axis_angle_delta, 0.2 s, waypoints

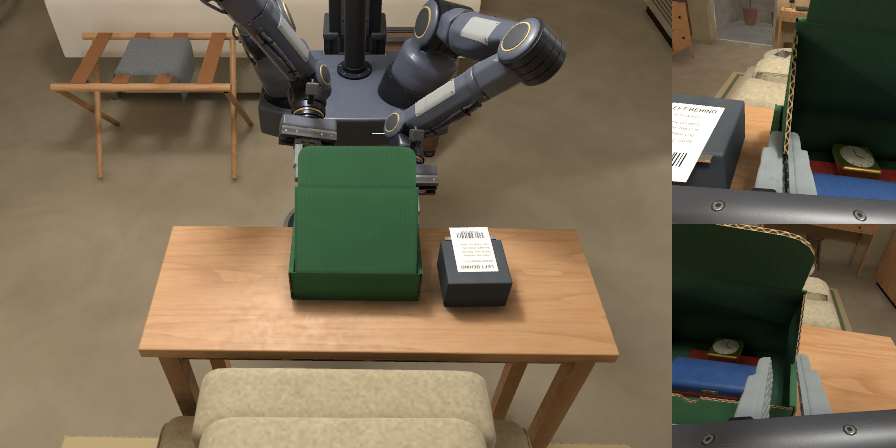R 434 -96 167, 92 0 -38, 8 -97 21, 20. L 502 112 110, 96 3 -26, 4 -100 3, 2. Base. Camera 1315 -9 958, -69 -2 -72, -2 100 -1

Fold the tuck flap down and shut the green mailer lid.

right position: -0.7 0.7 2.2; rotation: -0.83 0.44 0.33 9.7
left position: 0.0 0.0 0.0; rotation: 0.17 -0.96 0.21 0.4; gripper: 0.0
base: 0.0 0.0 0.0
